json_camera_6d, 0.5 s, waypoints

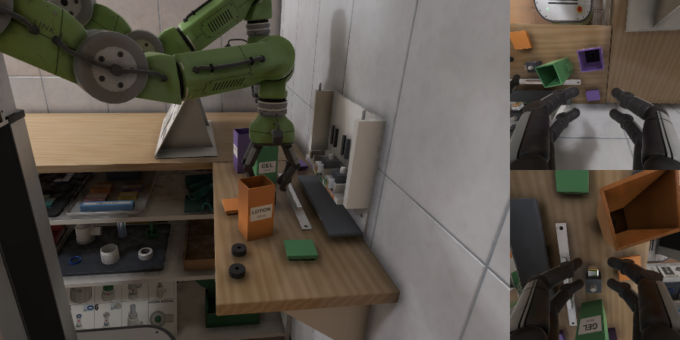R 33 27 765, -1 94 35, -99 3 -12, 36, tips 18 -25 147, 18 26 147, -18 26 146, -18 -26 147. L 21 -204 946, 8 91 41, -11 -40 91, 46, tips 18 31 147, 18 -31 147, -18 -31 147, -18 31 147. Base. Camera 404, 2 -92 -40
{"right": {"position": [0.033, 0.027, 0.765], "rotation": [0.119, 0.352, -0.928, -0.993, 0.029, -0.117], "gripper": 0.036, "thumb": [0.018, -0.025, 0.147], "index": [0.018, 0.026, 0.147], "middle": [-0.018, 0.026, 0.146], "ring": [-0.018, -0.026, 0.147]}, "left": {"position": [0.021, -0.204, 0.946], "rotation": [-0.991, 0.118, -0.070, -0.112, -0.400, 0.910], "gripper": 0.046, "thumb": [0.018, 0.031, 0.147], "index": [0.018, -0.031, 0.147], "middle": [-0.018, -0.031, 0.147], "ring": [-0.018, 0.031, 0.147]}, "base": [0.000, 0.000, 0.000]}

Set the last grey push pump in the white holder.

{"right": {"position": [0.034, 0.039, 0.773], "rotation": [0.119, 0.352, -0.928, -0.993, 0.029, -0.117], "gripper": 0.033, "thumb": [0.018, -0.024, 0.147], "index": [0.018, 0.025, 0.147], "middle": [-0.018, 0.025, 0.146], "ring": [-0.018, -0.024, 0.147]}, "left": {"position": [0.022, -0.203, 0.945], "rotation": [-0.990, 0.118, -0.077, -0.118, -0.397, 0.910], "gripper": 0.047, "thumb": [0.018, 0.031, 0.147], "index": [0.018, -0.031, 0.147], "middle": [-0.018, -0.031, 0.147], "ring": [-0.018, 0.031, 0.147]}, "base": [0.000, 0.000, 0.000]}
